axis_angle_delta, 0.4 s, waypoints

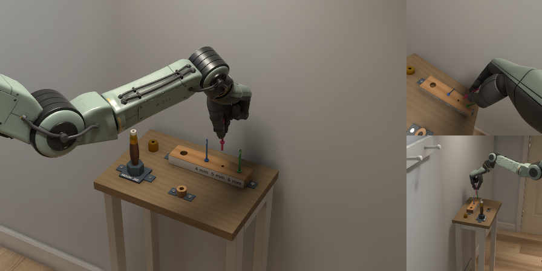R 742 -339 139, 1 0 -100, 99 -10 1, 0, tips 20 43 148, 22 62 150, 8 53 78, -14 50 69. Camera -495 -789 1044, 76 31 -58, 38 -92 1

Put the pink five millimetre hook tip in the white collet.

position: -1.9 4.9 6.4; rotation: 1.00 -0.04 0.06 0.5; gripper: 0.0; thumb: 0.1 0.6 -0.2; index: 0.1 -0.6 -0.2; middle: 0.0 0.0 0.1; ring: 0.0 0.0 0.0
